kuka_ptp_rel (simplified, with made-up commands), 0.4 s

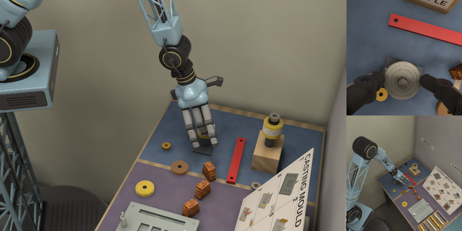R joints 10 34 -2 128 11 -2 80, 642 -131 954, 34 -10 -94, -21 -98 3, 50, tips 0 -40 176, 30 107 171, 0 33 178, -30 94 176. Torso joints 609. Camera 404 -1133 1842, 10 76 -64, 99 -14 -1

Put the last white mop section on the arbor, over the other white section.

PTP_REL {A1 0.03, A2 -0.09, A3 -0.03, A4 -0.08, A5 -0.01, A6 0.17, A7 -0.04}
GRIP(54.7)
SET_thumb({thumb_x 0.0, thumb_y -13.2, thumb_z 1.9})
SET_middle({middle_x 0.0, middle_y 20.7, middle_z 5.5})
SET_ring({ring_x 0.0, ring_y 1.0, ring_z -0.5})
